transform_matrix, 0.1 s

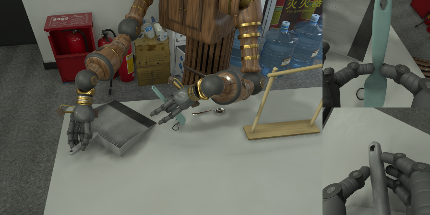R 848 60 805, 60 36 -72, 1 -89 -45, 23, tips 0 -18 145, 23 16 146, 0 23 146, -23 16 146. L 526 196 854, 10 -73 -67, -97 -23 11, 7, tips 0 15 129, 23 -78 145, 0 -10 131, -23 -78 145. Camera 1146 685 1584, -56 -46 -69, -63 78 -1
right matrix: 0.803 0.010 0.596 0.848 -0.259 -0.895 0.364 0.060 0.537 -0.446 -0.716 0.805; gripper: 0.023; thumb: 0.000 -0.018 0.145; index: 0.023 0.016 0.146; middle: 0.000 0.023 0.146; ring: -0.023 0.016 0.146
left matrix: 0.236 -0.966 0.103 0.526 -0.640 -0.235 -0.732 0.196 0.731 0.107 -0.674 0.854; gripper: 0.007; thumb: 0.000 0.015 0.129; index: 0.023 -0.078 0.145; middle: 0.000 -0.010 0.131; ring: -0.023 -0.078 0.145

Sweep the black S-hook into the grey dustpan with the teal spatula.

right matrix: 0.804 0.010 0.594 0.848 -0.259 -0.894 0.365 0.060 0.535 -0.447 -0.717 0.805; gripper: 0.008; thumb: 0.000 -0.012 0.143; index: 0.023 0.012 0.145; middle: 0.000 0.019 0.145; ring: -0.023 0.013 0.145
left matrix: 0.158 -0.987 0.011 0.516 -0.659 -0.114 -0.743 0.194 0.735 0.110 -0.669 0.854; gripper: 0.000; thumb: 0.000 0.006 0.123; index: 0.023 -0.079 0.144; middle: 0.000 0.002 0.125
